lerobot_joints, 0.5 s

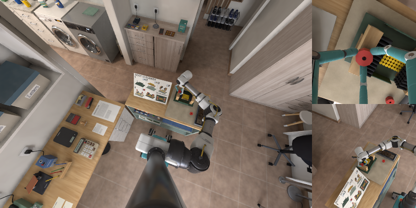R joints 70 19 -82 78 70 -87 152, 649 -46 130, 1 0 -100, -6 -100 0, 29, tips 0 -20 198, 18 10 198, -20 10 199. Torso joints 505. Base. Camera 32 15 1184, 34 12 -93, 34 -94 0
{"j1.pos": 69.8, "j2.pos": 19.0, "j3.pos": -81.9, "j4.pos": 78.4, "j5.pos": 70.3, "j6.pos": -87.0, "j7.pos": 152.2, "grip.pos": 17, "thumb_x.pos": 0.0, "thumb_y.pos": -20.1, "thumb_z.pos": 198.0, "index_x.pos": 17.9, "index_y.pos": 10.3, "index_z.pos": 198.2, "middle_x.pos": -20.3, "middle_y.pos": 10.1, "middle_z.pos": 198.8, "t1.pos": 505.3, "forward.pos": 0.0, "left.pos": 0.0, "turn_left.pos": 0.0}

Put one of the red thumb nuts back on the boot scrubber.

{"j1.pos": 70.6, "j2.pos": 19.0, "j3.pos": -83.1, "j4.pos": 78.3, "j5.pos": 71.1, "j6.pos": -86.6, "j7.pos": 139.7, "grip.pos": 21, "thumb_x.pos": 0.0, "thumb_y.pos": -23.9, "thumb_z.pos": 198.6, "index_x.pos": 20.8, "index_y.pos": 12.6, "index_z.pos": 198.5, "middle_x.pos": -24.1, "middle_y.pos": 11.6, "middle_z.pos": 199.1, "t1.pos": 505.3, "forward.pos": 0.0, "left.pos": -0.2, "turn_left.pos": 0.0}
